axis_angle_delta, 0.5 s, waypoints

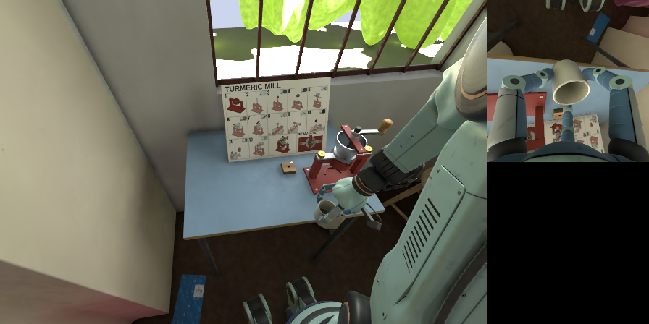R 236 -161 85, 13 26 -96, 47 83 29, 51, tips 0 -32 147, 29 17 146, -30 17 147. Base. Camera 49 183 676, 60 -23 -77, -35 -94 0

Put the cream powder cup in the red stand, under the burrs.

position: 0.3 -5.5 -0.3; rotation: -0.01 0.01 -1.00 31.7; gripper: 3.6; thumb: 0.0 1.0 -0.3; index: -1.1 -0.5 -0.4; middle: 1.3 -0.7 -0.4
base: 0.0 0.0 0.0
